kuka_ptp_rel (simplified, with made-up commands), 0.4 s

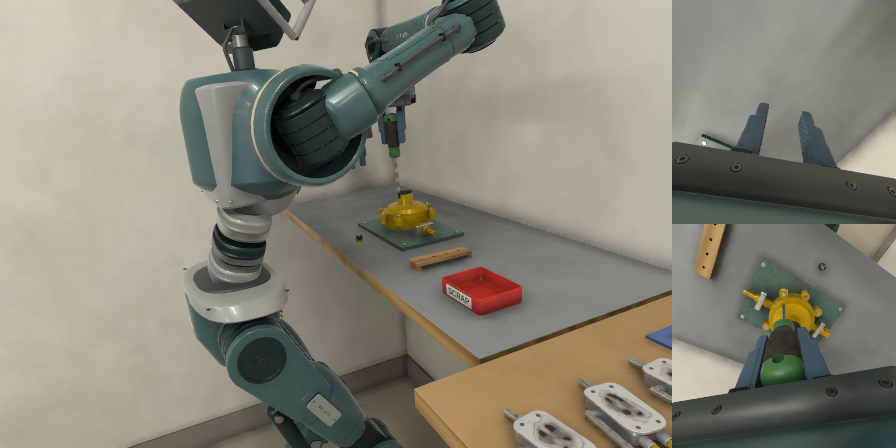R joints 115 11 -92 100 -68 87 53, 366 39 249, 5 2 -100, -58 82 -1, 31. L joints 93 68 -89 95 90 -93 129, 461 396 140, 0 1 -100, 98 21 1, 35. Torso joints 399. Base. Camera -234 -866 380, 41 87 -29, 88 -45 -11

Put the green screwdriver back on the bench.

R: PTP_REL {A1 -5.01, A2 9.01, A3 6.88, A4 5.73, A5 -6.28, A6 -6.10, A7 -29.88}
R: GRIP(0.0)
L: PTP_REL {A1 3.54, A2 -3.36, A3 2.02, A4 11.70, A5 -3.90, A6 -7.18, A7 -16.37}
L: GRIP(60.1)
